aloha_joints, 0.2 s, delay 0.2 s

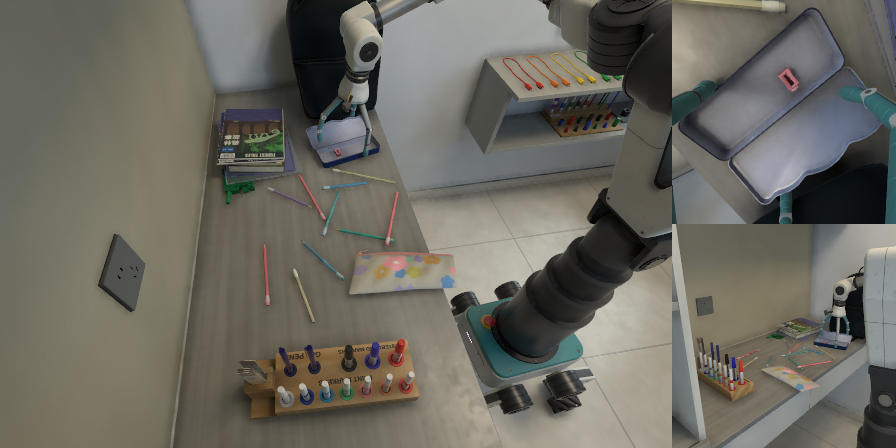R joints 64 94 -78 97 -99 64 -115, 420 -580 36, 13 -12 -98, 50 -85 18, 159, tips 0 -88 199, 66 38 202, -80 49 199. Torso joints 308. Base. Camera 622 250 697, -12 -60 -79, -97 23 -3
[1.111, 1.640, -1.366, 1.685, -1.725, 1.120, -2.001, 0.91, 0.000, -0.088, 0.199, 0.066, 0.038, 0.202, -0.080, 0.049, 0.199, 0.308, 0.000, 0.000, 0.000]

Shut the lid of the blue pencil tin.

[1.118, 1.624, -1.333, 1.821, -1.952, 1.220, -1.801, 0.81, 0.000, -0.079, 0.201, 0.065, 0.038, 0.202, -0.070, 0.038, 0.203, 0.308, 0.000, 0.000, 0.000]
